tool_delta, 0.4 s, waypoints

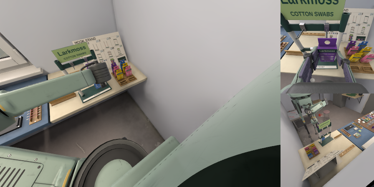R -283 353 461, -52 50 69, 80 -1 60, 51. Base. Camera 592, 0 77 63, 100 0 0

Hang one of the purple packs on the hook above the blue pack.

R504498504501500500498 B500500500
